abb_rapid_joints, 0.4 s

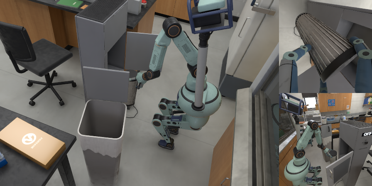R joints -28 22 141 59 -43 -12, 400 83 693, 61 -26 -75, 69 -30 66, 119, tips 0 -52 150, 73 33 146, -66 26 150. Torso joints 88. Camera 21 1307 1869, 18 -68 -71, -93 -35 10
MoveAbsJ [-27.9,22.3,140.5,58.9,-43.1,-11.8], vmax, fine, tool0;
g_MoveTo 119.0;
Set_thumb [0.0,-51.9,150.3];
Set_index [72.7,33.2,145.7];
Set_middle [-65.7,26.0,149.6];
Set_torso [88.4];

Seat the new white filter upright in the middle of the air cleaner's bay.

MoveAbsJ [-16.4,6.0,138.7,66.7,-30.7,-34.7], vmax, fine, tool0;
g_MoveTo 102.6;
Set_thumb [0.0,-45.0,149.9];
Set_index [34.7,22.2,150.7];
Set_middle [-25.6,21.7,151.6];
